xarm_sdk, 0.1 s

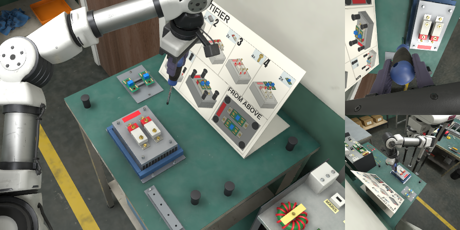R 676 293 264, -10 13 -99, -84 -54 1, 33. Base. Camera 429 -288 906, 23 55 -80, 93 -38 0
arm.set_servo_cartesian([675.8, 293.1, 263.8, 179.2, 9.1, -57.3])
arm.set_gripper_position(255)
base.move(0.0, 0.0, 0.0)

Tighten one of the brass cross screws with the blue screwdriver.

arm.set_servo_cartesian([667.1, 290.2, 275.7, 179.4, 7.9, -28.4])
arm.set_gripper_position(186)
base.move(-0.1, 0.0, 0.0)
